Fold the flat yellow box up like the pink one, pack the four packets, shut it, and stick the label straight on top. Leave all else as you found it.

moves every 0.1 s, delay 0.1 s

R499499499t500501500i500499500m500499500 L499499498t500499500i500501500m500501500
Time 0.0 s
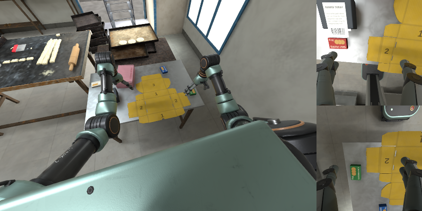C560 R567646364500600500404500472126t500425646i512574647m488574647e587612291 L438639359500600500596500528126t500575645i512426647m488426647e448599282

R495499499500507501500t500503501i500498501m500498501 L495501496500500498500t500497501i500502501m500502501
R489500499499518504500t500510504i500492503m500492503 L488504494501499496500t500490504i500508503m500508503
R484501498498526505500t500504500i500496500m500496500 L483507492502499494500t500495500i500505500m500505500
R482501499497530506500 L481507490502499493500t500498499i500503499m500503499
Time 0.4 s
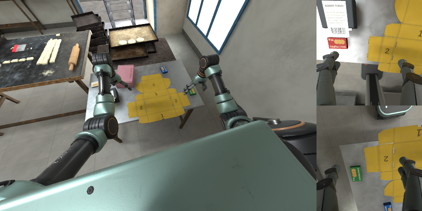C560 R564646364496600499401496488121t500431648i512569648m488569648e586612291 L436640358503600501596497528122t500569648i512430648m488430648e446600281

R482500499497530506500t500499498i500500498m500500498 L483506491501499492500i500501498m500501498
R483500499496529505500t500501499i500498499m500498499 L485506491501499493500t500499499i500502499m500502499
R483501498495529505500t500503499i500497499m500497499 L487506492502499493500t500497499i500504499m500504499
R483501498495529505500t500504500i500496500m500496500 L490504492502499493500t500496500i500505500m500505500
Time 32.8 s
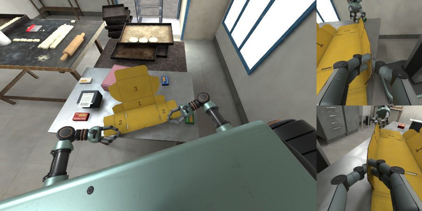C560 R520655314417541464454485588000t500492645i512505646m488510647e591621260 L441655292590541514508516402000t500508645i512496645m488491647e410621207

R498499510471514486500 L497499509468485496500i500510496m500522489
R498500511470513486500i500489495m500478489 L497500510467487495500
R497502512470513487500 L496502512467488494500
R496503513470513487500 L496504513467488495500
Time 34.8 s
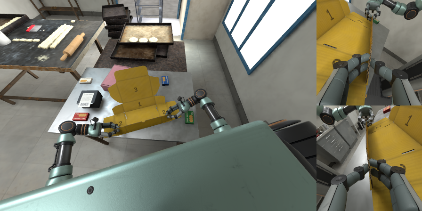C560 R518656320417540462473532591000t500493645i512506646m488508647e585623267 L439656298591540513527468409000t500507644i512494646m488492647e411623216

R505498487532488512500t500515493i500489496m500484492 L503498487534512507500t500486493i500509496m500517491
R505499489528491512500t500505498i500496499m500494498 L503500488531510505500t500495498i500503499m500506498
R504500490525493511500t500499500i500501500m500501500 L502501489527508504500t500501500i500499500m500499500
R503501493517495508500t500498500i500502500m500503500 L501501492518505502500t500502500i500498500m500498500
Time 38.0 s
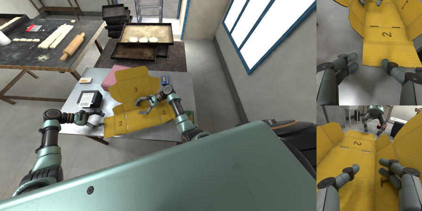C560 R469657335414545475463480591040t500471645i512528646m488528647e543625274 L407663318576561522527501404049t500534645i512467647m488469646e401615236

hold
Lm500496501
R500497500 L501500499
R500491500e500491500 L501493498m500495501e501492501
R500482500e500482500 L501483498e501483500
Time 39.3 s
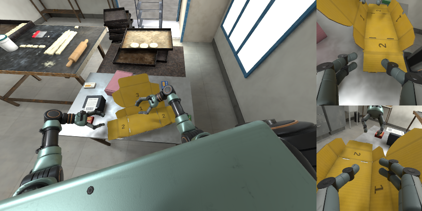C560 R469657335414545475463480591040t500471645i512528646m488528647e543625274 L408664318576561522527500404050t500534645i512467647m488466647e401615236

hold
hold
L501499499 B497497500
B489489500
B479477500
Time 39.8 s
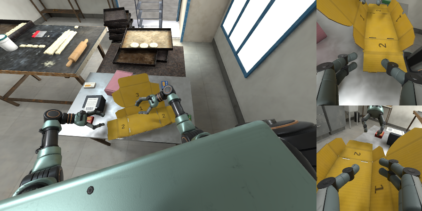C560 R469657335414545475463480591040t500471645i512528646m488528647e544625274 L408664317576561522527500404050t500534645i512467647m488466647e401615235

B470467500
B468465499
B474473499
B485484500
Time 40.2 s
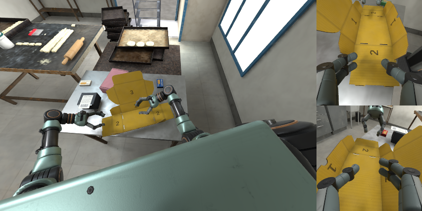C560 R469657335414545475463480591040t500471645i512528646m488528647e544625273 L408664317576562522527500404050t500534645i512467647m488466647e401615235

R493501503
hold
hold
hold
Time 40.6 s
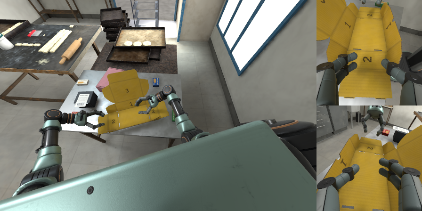C559 R468657336414545475463479591040t500471645i512528646m488528647e541625275 L407663318576562522528501404050t500534645i512467647m488466647e399615237

hold
hold
hold
hold
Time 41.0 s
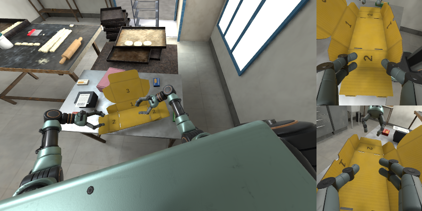C560 R469657335414545475463480591040t500471645i512528646m488528647e543625273 L408664317576561522527500404050t500534645i512467647m488466647e401615235

hold
hold
R502513499
R502528499
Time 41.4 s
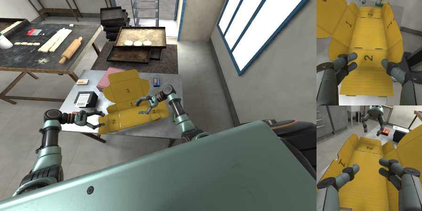C560 R469657335414545475463480591040t500471645i512528646m488528647e544625274 L408664318576561522527500404050t500534645i512467647m488466647e401615235

R502537500
R501533501
R501521501500501499500
R501508500
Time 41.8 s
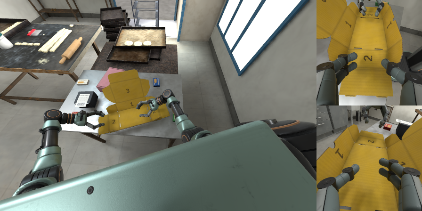C560 R469668335414545475463480591040t500471645i512528646m488528647e543624277 L408664318576561522527500404050t500534645i512467647m488466647e401615236

hold
hold
hold
hold
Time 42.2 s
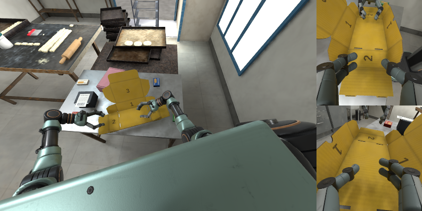C560 R469672336414546476464480591040t500471645i512528646m488528647e544624277 L408664318576561522527500404050t500534645i512467647m488466647e401615236

R501490500 L501498500
R501484499 L501499500
R501494499 L501512500
R501509499 L501526500
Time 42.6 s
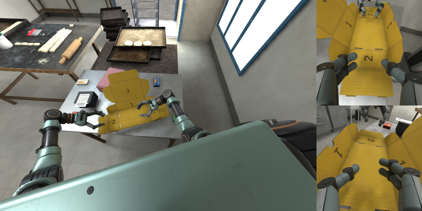C560 R469668335414546476464480591040t500471645i512528646m488528647e544624276 L408664318576561522527500404050t500534645i512467647m488466647e401615236

R501511500 L501522500
L501509500
hold
hold
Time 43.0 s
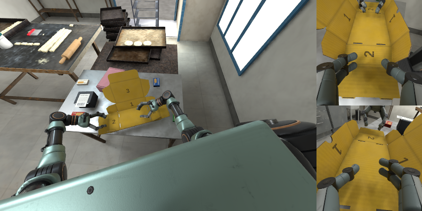C560 R469672335414546476464480591040t500471645i512528646m488528647e544624276 L408672318576561522527500404050t500534645i512467647m488466647e403615238

hold
hold
R501508500 L500498500t500509500i500491500m500492499
R501516500 Lt500510500i500490500m500491499
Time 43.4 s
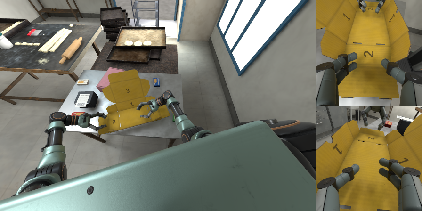C560 R469672336414546476464480591040t500471645i512528646m488528647e544624277 L408671318576561522527500404051t500535645i512467647m488466647e403615239

R501516499 Lm500492500
R500510499 Li500496500m500496500
R501507499
R501506499 L501499499
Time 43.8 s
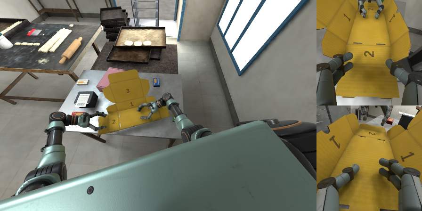C560 R469678335414545476463480591040t500471645i512528646m488528647e543623279 L407671318576561522527500404069t500544645i512458647m488457647e403615238

R501506500
R501508500501500500500t500500501 L501499500499500500500
R501509500
hold
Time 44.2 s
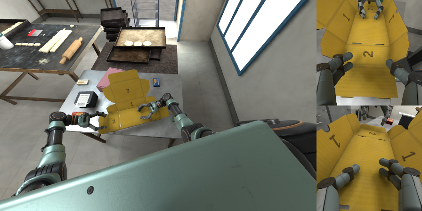C559 R468679336414544475463480591039t500471645i512528646m488528647e543623282 L407671319576562521527500404069t500544645i512458647m488457647e402615240

hold
hold
hold
L500500501
L499500502
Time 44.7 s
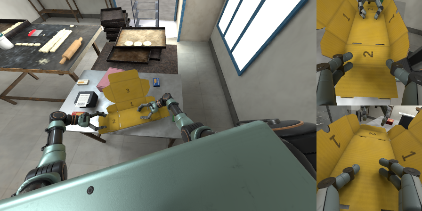C559 R468679337414544474463481591039t500471645i512528646m488528647e543622283 L407671319576562521527500404069t500544645i512458647m488457647e402615241

Rt500499502
L500500501
Rt500498502
hold
Rt500498501 Lt500504501i500496500m500497500
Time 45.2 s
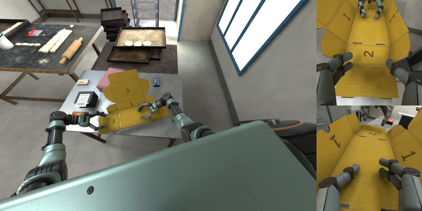C559 R468679337414544474463481591039t500471646i512528646m488528647e542622283 L407671319576562521527500404069t500544645i512458647m488457647e402615241

Lt500519500i500481500m500481500
Lt500539493i500465495m500466495
Lt500548483i500452486m500452486
Rt500498500 Lt500538481i500459482m500459482
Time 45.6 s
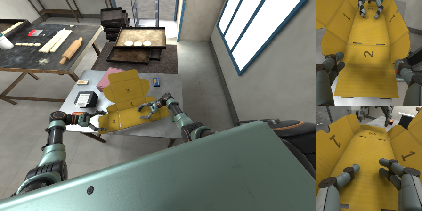C559 R468679337414544474463481591040t500471646i512528646m488528647e543622283 L407671319576562521527500404107t500563645i512439647m488439647e402615241

hold
Lt500510492i500489492m500489492
Lt500506495
Lt500503497
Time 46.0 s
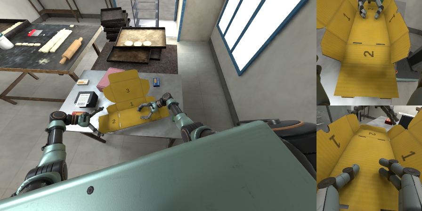C559 R468679337414544474463481591040t500471645i512528646m488528647e543622283 L407671319576562521527500404126t500600628i512399630m488400630e402615241

L502505503500500501500t500501499
L504514507500500502500
L509519510500500503500t500499501i500501501m500499500
L514517511m500499500
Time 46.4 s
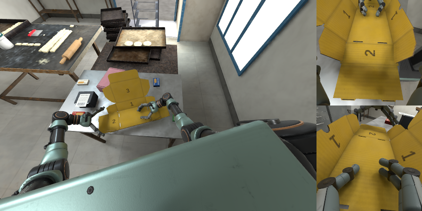C559 R468679337414544474463481591040t500471645i512528646m488528647e543622283 L408675321575563521527500404126t500602626i512398629m488399629e403615243

L519510510m500502501
L523503509t500495504i500504503m500506504
L520500506500500499500t500490507i500508506m500509506
L512498503t500484510i500514509m500513508
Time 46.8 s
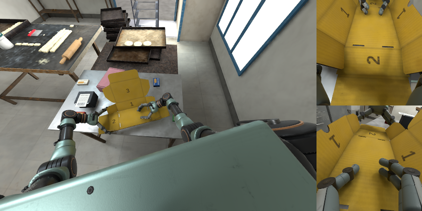C559 R468679337414544474463481591040t500471645i512528646m488528647e543622283 L416679324574564521527500404126t500599629i512400631m488402632e408617246

Rt500499502 L503498500t500482510i500515509m500515509
L500497499500500499500t500485508i500513507m500514507
Lt500484508i500516506m500515506
L499497500t500492505i500510504m500509503
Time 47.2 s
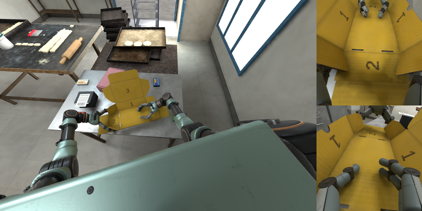C559 R468679337414544474463481591040t500471646i512528646m488528647e542622283 L417678325575562521527500404126t500579640i512417640m488419641e409617245

L499497500t500493504i500507503m500506503
L499497500t500495504i500504503m500505503
L499497499t500498501i500501501m500502501
L499497499500500499500t500502498i500499499m500498499
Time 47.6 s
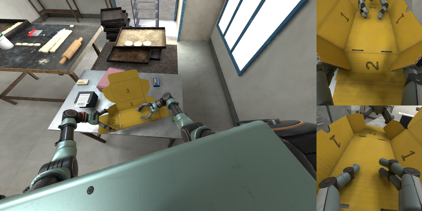C559 R468679337414544474463481591039t500471646i512528646m488528647e543622283 L417677324575562521527500404126t500572645i512425644m488427645e409617245

Rt500498500 Lt500502498i500500498m500498498
L500498500t500503498i500499499m500497498
L500497500t500494503i500506501m500505500
L500497500501500499500t500495502i500504501m500503500
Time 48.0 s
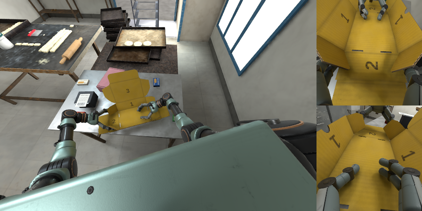C559 R468679337414544474463481591040t500471645i512528646m488528647e543622283 L417676324576562521527500404126t500574643i512424643m488426644e409617245

Lt500497502
L500498500i500502500m500499500
Lt500494502i500506500m500502500
L501498500500500499500t500493502i500506500
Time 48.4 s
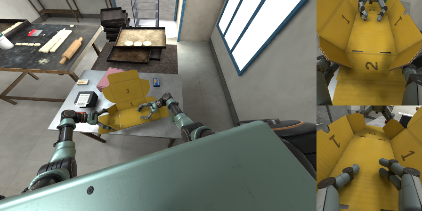C559 R468679337414544474463481591040t500471645i512528646m488528647e543622283 L417675324576561522527500404126t500571645i512427643m488429644e408617244

L502498501t500490503i500509501m500505500
Rt500499501 L502498501t500491502i500508501
L503498501t500496501i500509505m500503503
L503499500t500499499i500508505
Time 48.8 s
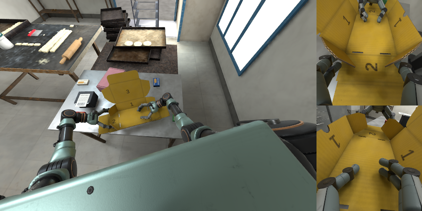C559 R468679337414544474463481591040t500471645i512528646m488528647e543622283 L417674324577560522527500404111t500562648i512434643m488433644e408617244

L504499501501500499500t500503499i500512503m500510503
L504500501t500501500i500510501m500512502
L504500500t500499501i500506500
L504500500t500498500i500507500m500506500
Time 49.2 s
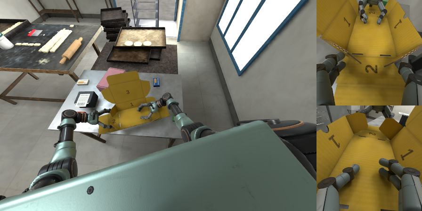C559 R468679337414544474463481591040t500471645i512528646m488528647e543622283 L418674324577559522528501404104t500564647i512442647m488443647e409618244

L505499500t500498500
Rt500499502 L507499501500500499500t500497500m500503500
L509500502t500495500i500508501m500505500
L511500503t500494500i500509501m500506500
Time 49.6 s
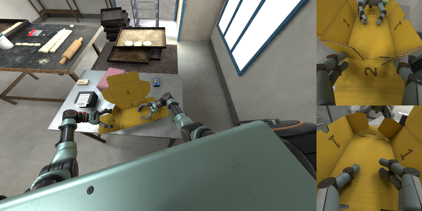C559 R469679337414544474463481591040t500471646i512528646m488528647e543622283 L420674324578559522528500404097t500561647i512445646m488447647e410618243

L514500504t500493500m500506500
L520501506500500499500t500492499i500506500
L521501506500500498500i500503500
Rt500498500 L518501505501500497500t500499499i500497500m500496500
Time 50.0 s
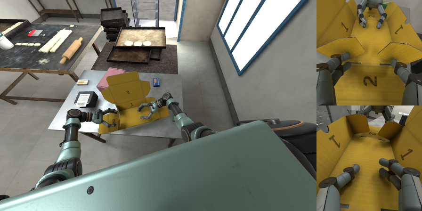C559 R469679337414544474463481591039t500471646i512528646m488528647e543622283 L425674326578558522528500404084t500554647i512452647m488453647e412620244

L513501504t500507499i500489500m500489499
L511501504501500498500t500509499i500488499m500488499
L511501504501500498500i500491499m500492499
L511501503501500497500t500509499i500489499m500493500
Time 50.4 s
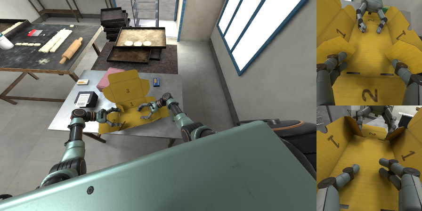C559 R468679337414544474463481591040t500471645i512528646m488528647e543622283 L432674327580555523527500404097t500558646i512444647m488444647e416621244

L510501503500500497500i500494500
L510501503500500497500t500508499i500494500m500490500
Lt500507499i500498500m500493499
L500500500t500507499i500498500m500493499
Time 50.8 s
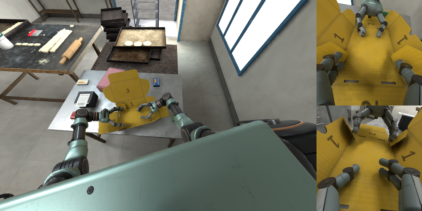C559 R468679337414544474463481591040t500471645i512528646m488528647e543622283 L436674329582552523527500404113t500566645i512435646m488436647e417621245

L490499497500500501500t500503499i500501500m500497499
L480499495499500504500
L474498493499500505500t500494502i500503501m500501501
L472498493499500504500t500487503i500507502m500506502
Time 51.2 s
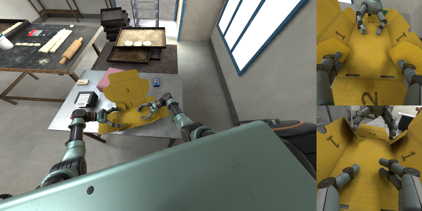C559 R468679337414544474463481591040t500471645i512528646m488528647e542622283 L430674327581555523527500404117t500569644i512436646m488434647e416621245

Rt500498501 L472497492499500504500t500479503i500513502m500513502
L472495492498500504500t500474501i500518502m500519502
L472492490498500503500t500480500i500515501m500516501
L472488489499500503500t500513498i500496498m500495498
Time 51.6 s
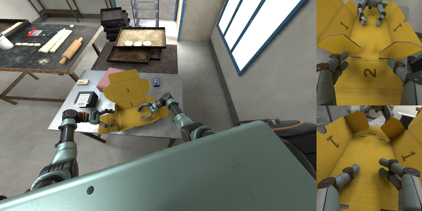C559 R468679337414544474463481591040t500471645i512528646m488528647e542622283 L420673324578559522527500404084t500548648i512448649m488446649e410619243

L481490492t500512498i500497498m500496498
Li500499498m500497498
Lt500497499i500502499
R500500501500500500500 Lt500496499i500502499m500503499
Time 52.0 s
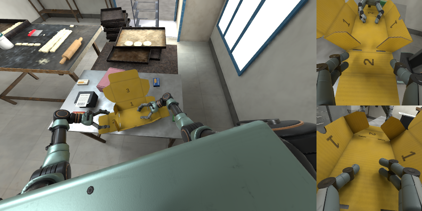C559 R468679337414544474463481591040t500471645i512528646m488528647e543622283 L413670321576561522527500404086t500553646i512451647m488448647e405617240

Lt500497500i500501500m500504500
R500500500 L500499500t500491500i500506500m500505500
Rt500500501 Lt500482499i500513500m500511500
Lt500475497i500519499m500517499
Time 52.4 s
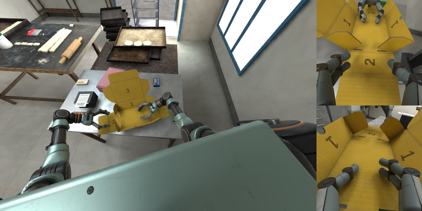C560 R469678336414544474463482591042t500469646i512528646m488528647e543622282 L413670320576561522527500404074t500545646i512455647m488453647e405617239

Rt500501500 Lt500507500i500495500m500497500
R501504498502500500500 L499499498t500516501m500492500
R501509496503501499500 L497498496500500501500
R501510496 L497497496
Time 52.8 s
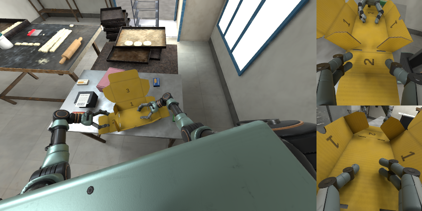C560 R469678336414544474463481591040t500471646i512528646m488528647e543622282 L412669320576561522527500404073t500545646i512456647m488455647e405617239

hold
R501510499502500499500
Li500499500
Rt500496501
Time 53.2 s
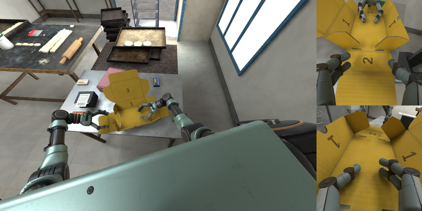C559 R468679336414544475463480591038t500473645i512528646m488528647e543622282 L411669320576562522527500404079t500549646i512453647m488453647e404617239

Lt500499500i500501500m500501500
R501503499t500496501 L508491502500499501500i500501500
R502494499t500494501i500501500m500502500 L518478505501498502500t500498500i500502500m500502500
R511487501501501497500t500492501i500503500m500503500 L532465509501497503500t500497500i500502500m500503500
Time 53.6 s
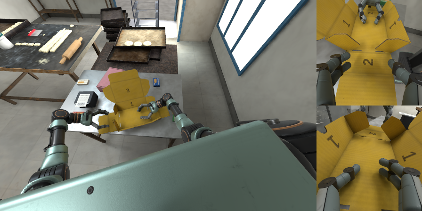C560 R469678336414545475463481591039t500472645i512528646m488528647e543623281 L414667320575562522528501404078t500548646i512453647m488453647e405617238

R523481505500503496500t500495501i500502500m500502500 L543457511502497505500t500500499i500501500m500501500
R540484509497504493500t500495500i500507500m500506500 L554461513503496506500t500496500i500505500m500505500
R551490512495505491500t500500499i500503500m500503500 L560475514503495507500m500505500
R556495515494505490500t500493499i500509500m500509500 L561496516503495506500t500496500i500505500m500505500
